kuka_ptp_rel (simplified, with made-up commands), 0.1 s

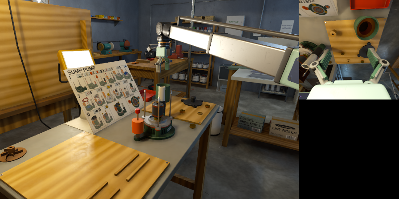R joints 31 99 258 258 0 -99 -31, 876 -497 204, -1 0 -100, 1 -100 0, 96. Torso joints 666. Base. Camera 372 487 406, 49 -81 -32, -86 -52 2

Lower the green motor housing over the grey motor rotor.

PTP_REL {A1 0.53, A2 -0.91, A3 5.8, A4 5.8, A5 0.01, A6 0.92, A7 -0.52}
GRIP(96.0)
